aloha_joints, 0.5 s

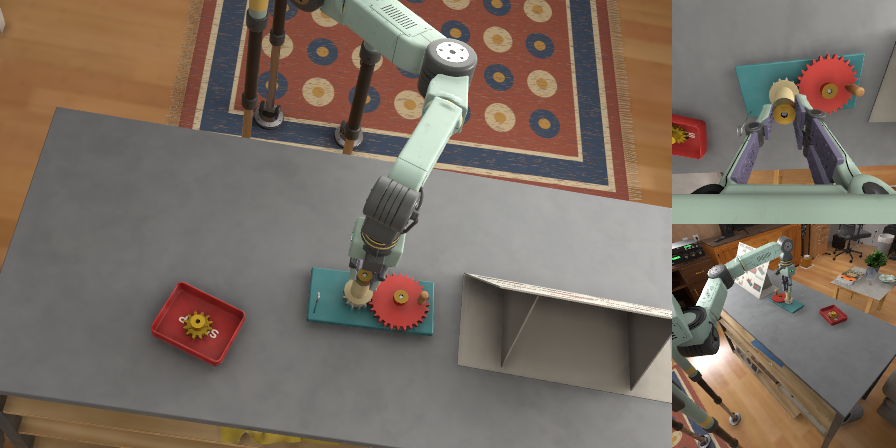R joints -60 99 80 72 84 101 163, 784 244 127, 1 0 -100, -6 100 0, 25. Torso joints 617. Base. Camera 1463 173 1461, -50 0 -87, -23 96 13
[-1.052, 1.725, 1.403, 1.261, 1.474, 1.771, 2.848, 0.21, 0.617, 0.000, 0.000, 0.000]

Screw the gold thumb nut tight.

[-1.050, 1.725, 1.405, 1.259, 1.474, 1.772, 2.851, 0.30, 0.617, 0.000, 0.000, 0.000]
